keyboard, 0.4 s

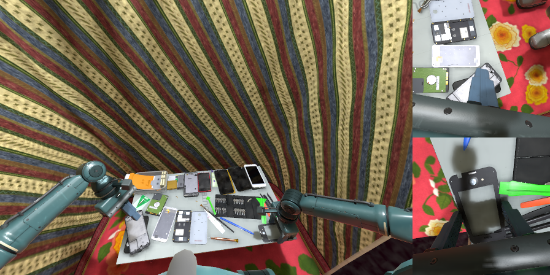R 278 683 283, 1 100 0, -11 0 99, 65. L -242 549 273, 46 86 -20, -40 0 -92, 0. Base. Camera 954, 0 61 79, 100 0 0

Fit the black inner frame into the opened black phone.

R> a2 r24 x3
